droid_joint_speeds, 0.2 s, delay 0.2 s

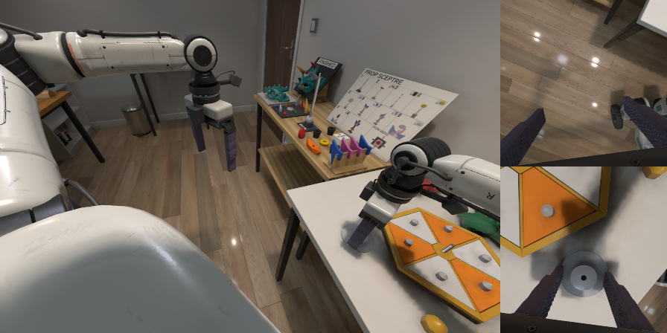R joints 91 4 -99 67 -85 82 -22, 517 11 21, 0 0 -100, -99 11 0, 67. L joints -16 109 22 109 109 -88 26, 377 420 152, 0 0 -100, 0 -100 0, 128. Torso joints 269. Base. Camera 133 57 468, 56 52 -64, 68 -74 0

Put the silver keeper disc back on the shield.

[0.00, 0.00, 0.00, 0.00, 0.00, 0.00, 0.00, 0.79, 0.00, 0.00, 0.00, 0.00, 0.00, 0.00, 0.00, 0.00, 0.000, 0.000, 0.000, 0.00]
